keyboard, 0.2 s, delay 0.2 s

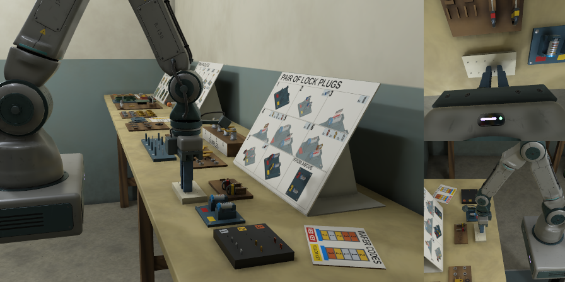R -57 304 910, -1 100 1, 29 1 -96, 12. Camera 331, 0 22 98, 100 0 0

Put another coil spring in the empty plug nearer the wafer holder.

> x12
